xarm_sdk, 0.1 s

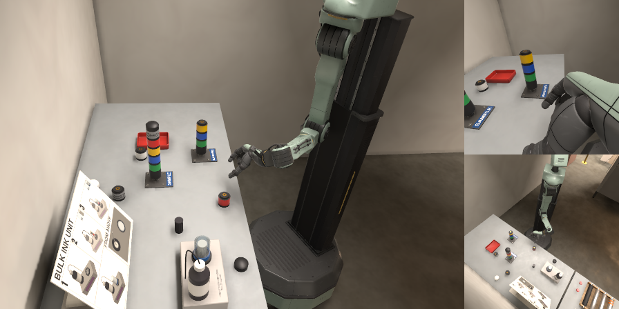R 425 -68 141, 57 -33 -75, -50 -87 1, 51, tips 19 8 149, 19 104 150, 8 53 90, -13 48 80. Base. Camera 1097 879 1106, -45 -65 -61, -85 52 8
arm.set_servo_cartesian([425.2, -67.9, 140.7, 179.3, -41.1, -29.5])
arm.set_gripper_position(377)
arm.move_thumb(19.4, 8.0, 148.9)
arm.move_index(19.4, 103.6, 150.1)
arm.move_middle(8.2, 52.9, 89.7)
arm.move_ring(-13.3, 48.4, 79.7)
base.move(0.0, 0.0, 0.0)

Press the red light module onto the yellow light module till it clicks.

arm.set_servo_cartesian([427.5, -25.2, 114.3, 180.1, -39.7, -25.5])
arm.move_thumb(19.5, 7.8, 148.9)
arm.move_index(19.4, 103.0, 149.9)
arm.move_middle(8.2, 52.9, 89.9)
arm.move_ring(-13.3, 48.0, 79.2)
base.move(0.3, 0.0, 0.0)
